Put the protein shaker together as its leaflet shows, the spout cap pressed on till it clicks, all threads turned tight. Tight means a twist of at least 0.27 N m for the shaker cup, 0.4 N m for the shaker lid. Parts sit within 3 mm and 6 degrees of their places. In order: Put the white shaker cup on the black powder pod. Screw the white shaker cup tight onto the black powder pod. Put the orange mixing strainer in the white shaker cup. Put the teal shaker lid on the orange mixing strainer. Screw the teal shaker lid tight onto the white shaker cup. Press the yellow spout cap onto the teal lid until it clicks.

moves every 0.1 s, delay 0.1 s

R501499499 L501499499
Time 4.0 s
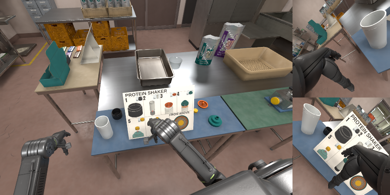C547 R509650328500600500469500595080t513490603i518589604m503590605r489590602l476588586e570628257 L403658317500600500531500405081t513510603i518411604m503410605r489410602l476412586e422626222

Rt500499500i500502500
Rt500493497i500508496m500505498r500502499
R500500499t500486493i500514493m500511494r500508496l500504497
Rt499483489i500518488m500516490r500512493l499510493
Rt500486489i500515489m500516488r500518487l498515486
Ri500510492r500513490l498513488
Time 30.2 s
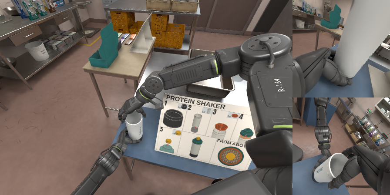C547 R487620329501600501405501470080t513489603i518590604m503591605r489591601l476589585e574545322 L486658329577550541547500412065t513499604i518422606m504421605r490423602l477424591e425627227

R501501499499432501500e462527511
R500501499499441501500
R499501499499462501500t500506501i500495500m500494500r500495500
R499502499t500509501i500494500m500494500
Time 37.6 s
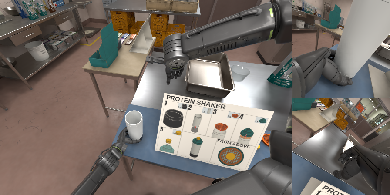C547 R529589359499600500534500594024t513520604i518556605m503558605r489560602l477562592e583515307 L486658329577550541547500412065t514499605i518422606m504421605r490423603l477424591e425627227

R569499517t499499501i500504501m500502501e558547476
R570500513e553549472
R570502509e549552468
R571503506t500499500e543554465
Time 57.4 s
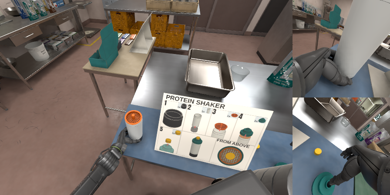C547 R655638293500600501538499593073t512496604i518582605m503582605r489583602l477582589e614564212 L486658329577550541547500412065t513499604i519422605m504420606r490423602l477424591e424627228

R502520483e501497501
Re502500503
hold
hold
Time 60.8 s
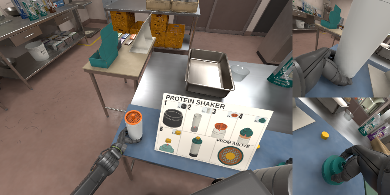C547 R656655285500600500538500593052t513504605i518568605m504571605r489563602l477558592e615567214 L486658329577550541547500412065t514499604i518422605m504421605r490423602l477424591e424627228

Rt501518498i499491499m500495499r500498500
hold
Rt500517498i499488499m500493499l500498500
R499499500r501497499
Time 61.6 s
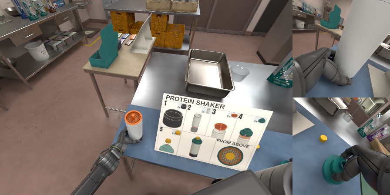C547 R656650285500600500536500593048t513507604i518567605m503569605r489563602l477564592e615563214 L486658329577550541547500412065t514499604i518422605m504421605r490423602l477424591e424627228

R494460533500481500500
R491456544500479500500
R488456551500479500500
R484457554500479500500
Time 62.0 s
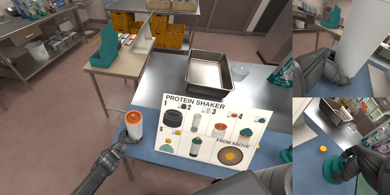C547 R654638296500600500516500599048t513507604i518567605m503569605r489563602l477564592e616562216 L486658329577550541547500412065t514499604i518422605m504421605r490423602l477424591e424627228

R480459555500480500500
R475460555500481500500
R472460554501481500500
R468461552501481500500
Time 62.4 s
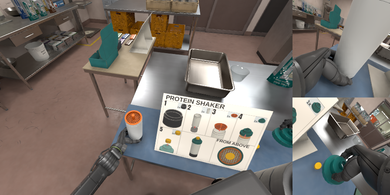C547 R648625314500600500493500600048t513507604i518567605m503569605r489563602l477564592e621559226 L486658329577550541547500412065t514499604i518422605m504421605r490423602l477424591e424627228

R465462550501481500500
R461463547500480500500
R457463545500480500500
R453464541500480500500
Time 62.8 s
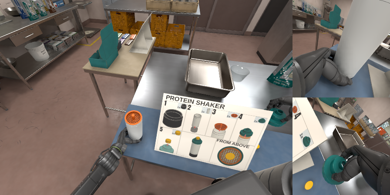C547 R637612331500600500471500596048t513507604i518567605m503569605r489563602l477564592e624557238 L486658329577550541547500412065t514499604i518422605m504421605r490423602l477424591e424627228

R450465538500480500500t499518498r500499500
R446467534500479500500
R443468531500479500500
R440469527501479500500
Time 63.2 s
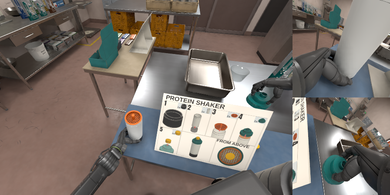C547 R620601343500600499449501586048t513507604i518567605m503569605r489563602l477564592e625555250 L486658329577550541547500412065t514499604i518422605m504421605r490423602l477424591e424627228

R438471523501479501500
R436473518500478501500
R434475514500478501500
R433476510500478500500
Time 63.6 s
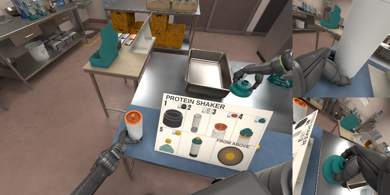C547 R600591351500600500430500571048t512507604i518567605m503569605r489563602l477564592e624554262 L486658329577550541547500412065t514499604i518422605m504421605r490423602l477424591e424627228

R431478506500478500500
R431481503500477500500 Lt498464495
R430483500500477500500
R430485496500477501500
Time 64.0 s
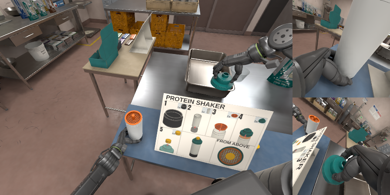C547 R578585354501600500414501551048t512507604i518567605m503569605r489563602l477564592e621553274 L486658329577550541547500412065t514499604i518422605m504421605r490423602l477424591e424627227

R429487493500477501500
R429490490500477501500
R429492487500476500500
R429495485500476500500e476494537 Le501501500
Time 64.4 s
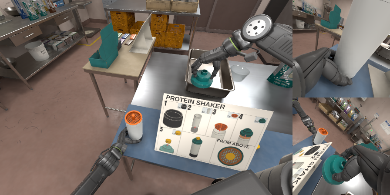C547 R555581353500600500404500527048t512507604i518567605m503569605r489563602l477564592e616552286 L486658329577550541547500412065t514499604i518422605m504421605r490423602l477424591e424627227

R430497483500475501500
R431500481500475501500
R431503478500474501500
R432507476500473500500
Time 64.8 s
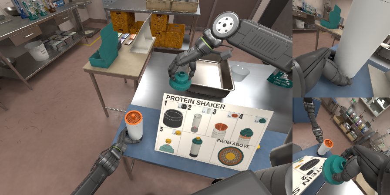C547 R532580347500600500400500498048t512507604i518567605m503569605r489563602l477564592e608550299 L486658329577550541547500412065t514499604i518422605m504421605r490423602l477424591e425627227

R433511475500471500500e459499537
R435515474500470501500
R437520473500468501500
R440527472500466501500e447506532
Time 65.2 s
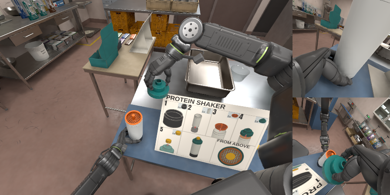C547 R510584340501600500406501466048t512507604i518567605m503569605r489563602l477564592e595550311 L486658329577550541547500412065t514499604i518422605m504421605r490423602l477424591e425627227

R444535472500463501500e443501529
R453541476500463501500e445501524
R465543481500464500500e448502519
R478540487500469500500e458501513
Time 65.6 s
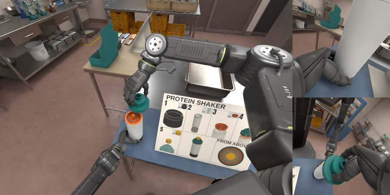C547 R492595331500600500428500431048t512507604i518567605m503569605r489563602l477564592e577551321 L487658329577550541547500412065t514499604i518422605m504421605r490423602l477424591e425627227

R488534492500475500500e469499508
R495524496501483501500e479498505
R498513498
hold
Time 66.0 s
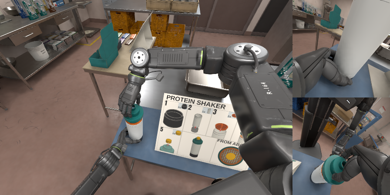C547 R488606329500600500450500414048t512507604i518567605m503569605r489563602l477564592e566551325 L487658329577550541547500412065t514499604i518422605m504421605r490423602l477424591e425627227

hold
Lt497464495
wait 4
R500500499
R501500499
hold
R501500499
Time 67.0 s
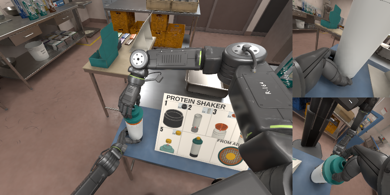C547 R488607329500600500451500413048t512507604i518567605m503569605r489563602l477564592e565551325 L487658329577550541547500412065t513499604i518422605m504421605r490423602l477424591e425627227

hold
hold
R500503497
R500507496
R500508496
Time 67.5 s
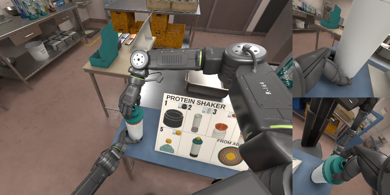C547 R488608329500600500451500413048t512507604i518567605m503569605r489563602l477564592e565551325 L487658329577550541547500412065t513499604i518422605m504421605r490423602l477424591e425627227

R500507498
R500506499
R500506499
R500506499t501517498r500498500
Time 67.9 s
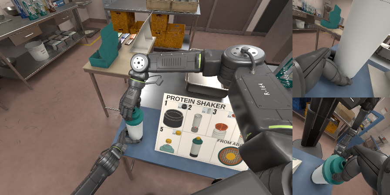C547 R488610328500600500451500413048t512507604i518567605m503569605r489563602l477564592e565553325 L487658329577550541547500412065t513499604i518422605m504421605r490423602l477424591e425627227

R500506499
R500506500
R499506500500503500500
R499504500500521500500
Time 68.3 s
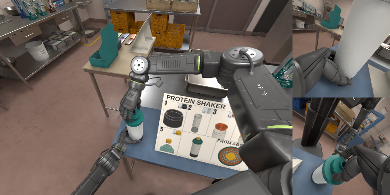C547 R488612328500600500451500413048t512507604i518567605m503569605r489563602l477564592e565554325 L487658329577550541547500412065t513499604i518422605m504421605r490423602l477424591e425627227

R499504499500541499500e529493492
R499503499500556500500e537485489
R499503499500562500500
R499503499500561501500
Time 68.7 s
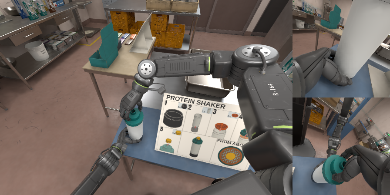C547 R488613329501600501418502442048t512507604i518567605m503569605r489563602l477564592e571552324 L486658329577550541547500412065t513499604i518422605m504421605r490423602l477424591e425627228

R499503499500557501500
R499503499499554502500e507476494
R499503498499552501500e506494497
R499503499499553501500
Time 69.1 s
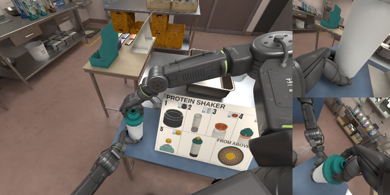C547 R487613329502600501400502504048t512507604i518567605m503569605r489563602l477564592e578543321 L487658329577550541547500412065t513499604i518422606m504421605r490423602l477424591e425627228

R498502500500557501500
R498502501501562502500t504518499i500490499
R498502502502565502500e471519512
R498502502502566501500e453502514
